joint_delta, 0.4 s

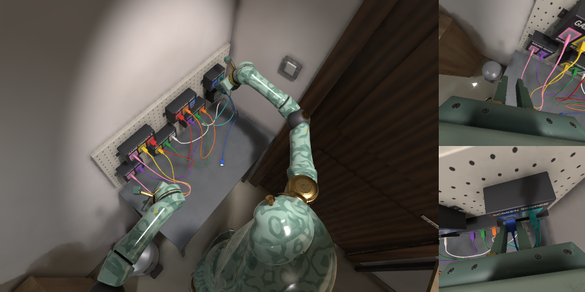R joints 83 67 -63 73 101 -84 31, 594 -529 1137, 56 -2 -83, -4 -100 -1, 20. L joints 114 25 -96 114 112 -109 133, 474 82 1153, 49 9 -87, 17 -99 0, 19. Torso joints 378. Base. Camera 198 195 2103, 19 -42 -89, -80 -58 11

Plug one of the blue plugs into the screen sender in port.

R491487506482480537480480 L496498501492498501494500 B500500500
